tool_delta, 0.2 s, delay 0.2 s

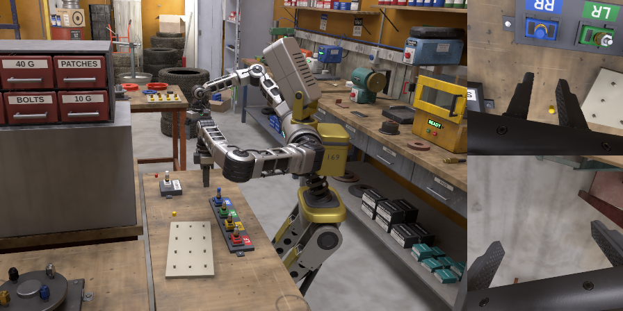R -147 625 1860, 0 100 0, -76 0 -65, 110. L -80 643 1371, 1 100 0, 14 0 -99, 29. Base. Camera 757, 1 36 93, 100 -4 0

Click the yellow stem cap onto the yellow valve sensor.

R500500500 L413532522501499500500 B500500500
